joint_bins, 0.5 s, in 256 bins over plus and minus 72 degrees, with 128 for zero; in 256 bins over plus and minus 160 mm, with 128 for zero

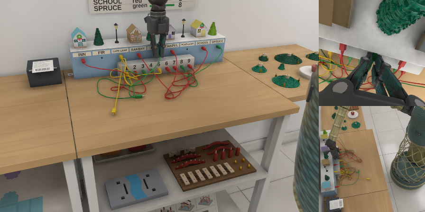R joints 128 38 5 86 -40 -45 44, 764 -548 898, -2 0 -100, -66 -75 1, 11. Torso joints 680. Camera 226 452 1299, 40 -76 -51, -88 -48 2

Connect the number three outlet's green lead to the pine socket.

129 128 127 129 128 129 129 0 128
